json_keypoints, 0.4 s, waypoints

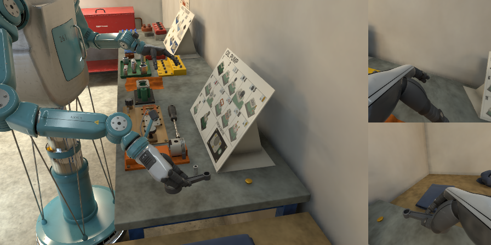R 570 -494 72, 69 22 -69, 29 -96 -1, 3, tips 14 33 124, 16 58 125, 6 45 63. L 460 245 132, 52 -63 -57, -77 -64 0, 96, tips 15 12 123, 21 -106 124, 4 -106 125. Base. Camera 590 -1082 588, -3 86 -50, 100 3 -1
{"right": {"points": [487.6, -520.1, 155.2, 566.6, -483.0, 72.0, 573.4, -505.4, 71.8], "thumb": [14.4, 33.0, 123.5], "index": [16.3, 58.0, 125.4], "middle": [6.4, 44.7, 62.9]}, "left": {"points": [397.5, 320.3, 201.0, 415.9, 207.5, 132.4, 505.0, 281.6, 132.3], "thumb": [15.2, 12.0, 123.1], "index": [21.2, -105.6, 124.2], "middle": [4.1, -106.2, 125.3]}, "base": [0.0, 0.0, 0.000]}

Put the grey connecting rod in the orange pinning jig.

{"right": {"points": [457.6, -483.2, 203.4, 538.1, -450.7, 120.0, 543.6, -469.9, 120.2], "thumb": [20.4, 65.0, 109.5], "index": [22.4, 26.5, 107.6], "middle": [6.3, 44.2, 63.5]}, "left": {"points": [397.3, 320.4, 201.0, 415.7, 207.6, 132.4, 504.8, 281.8, 132.3], "thumb": [15.1, 11.9, 123.1]}, "base": [0.0, -0.2, 0.000]}
